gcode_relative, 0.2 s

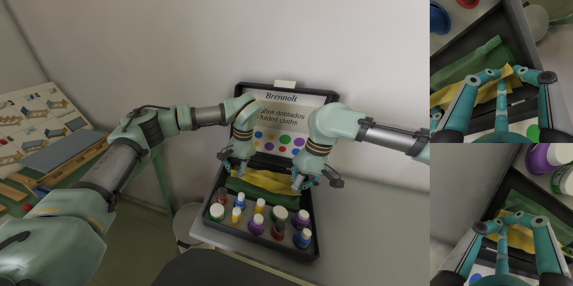R 520 -109 48, -6 0 -100, -1 100 0, 6, tips 0 3 145, 12 8 140, -12 10 149. L 530 94 43, -3 0 -100, -1 100 0, 16, tips 0 30 147, 9 -3 147, -8 -4 146. Base. Head 20 36. Camera 109 30 477, 76 28 -59, 34 -94 0

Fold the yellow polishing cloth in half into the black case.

T1 G91 G1 X-8.6 Y-0.1 Z-4.5 A0.1 B1.6 C0.0 S16.1
T2 G91 G1 X-6.3 Y0.3 Z-4.8 A-0.2 B1.3 C0.0 S12.4
